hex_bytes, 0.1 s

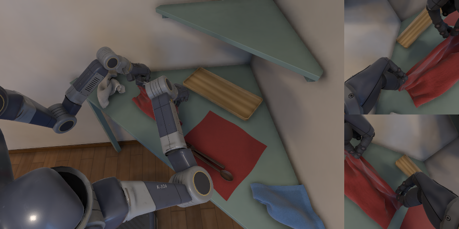R -20 688 557, 0 100 0, 49 0 87, 0, tips 15 36 125, 24 50 125, 5 50 125, -10 43 56, -22 42 51. L -159 702 682, 0 100 0, -80 0 -60, 0, tips 15 -45 123, 25 -46 124, 5 -47 126, -10 -43 56, -22 -42 51. Base. Camera 776, -4 81 59, 100 5 0

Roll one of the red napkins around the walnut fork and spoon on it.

8187977E0800800800FFF80080080080080080080080080080080080080080080081684E7E1800800800FFF800800800800800800800800800800800800800800800800800800
